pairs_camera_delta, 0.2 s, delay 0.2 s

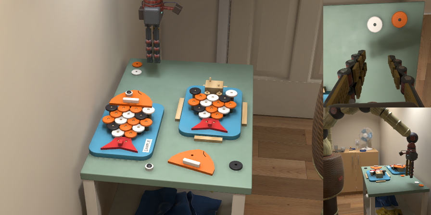R -23 -184 1765, 2 84 54, 15 -54 83, 43. Base. Camera 1669, -2 -84 -55

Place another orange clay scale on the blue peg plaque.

position x=-57 y=-4 z=+61 rotation rx=+0.4 ry=-0.3 rz=+0.5 | base forward=+0 left=+0 turn_left=+0.0
